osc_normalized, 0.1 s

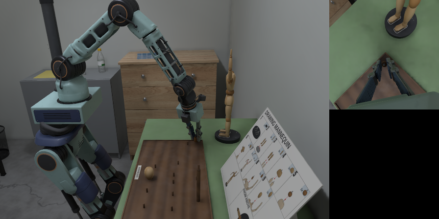R 568 -11 48, 17 30 -94, 87 -50 0, 18. Base. Camera 531 -1087 630, -8 92 -38, 100 7 -4

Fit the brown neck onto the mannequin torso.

[0.000, -0.002, 0.118, 0.000, 0.000, 0.000, 1.00, 0.000, 0.000, 0.000]
